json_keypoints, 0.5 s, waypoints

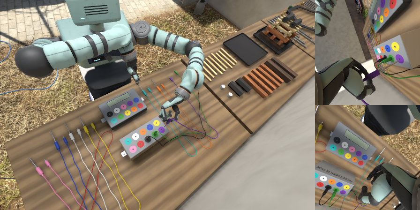R 445 66 1034, 92 2 -40, -39 26 -88, 11, tips 14 23 91, 15 56 92, 5 37 63. L 663 107 1023, 78 -30 -54, 36 93 1, 2, tips 15 -29 90, 15 -49 91, 5 -38 53. Base. Camera 794 -104 1584, -35 32 -88, 46 88 14
{"right": {"points": [335.0, 63.1, 1081.8, 451.0, 61.6, 1047.5, 439.1, 69.6, 1020.5], "thumb": [14.1, 22.9, 90.5], "index": [14.5, 55.6, 91.6], "middle": [5.2, 36.6, 62.7]}, "left": {"points": [568.7, 143.0, 1088.6, 666.8, 117.3, 1023.5, 658.9, 97.2, 1023.2], "thumb": [15.1, -28.9, 89.7], "index": [15.3, -48.7, 91.3], "middle": [5.5, -37.6, 52.8]}, "base": [0.0, 0.0, 0.000]}

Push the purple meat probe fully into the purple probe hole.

{"right": {"points": [334.8, 63.3, 1081.8, 450.7, 61.9, 1047.4, 438.9, 69.9, 1020.7], "thumb": [13.9, 22.9, 90.5], "index": [14.1, 56.0, 91.9], "middle": [5.2, 36.6, 62.9]}, "left": {"points": [564.5, 129.4, 1078.2, 664.7, 101.6, 1017.5, 657.3, 83.0, 1017.1], "thumb": [16.1, -35.8, 86.7], "index": [16.3, -40.7, 87.3], "middle": [5.5, -38.6, 51.8]}, "base": [0.1, -0.1, 0.000]}
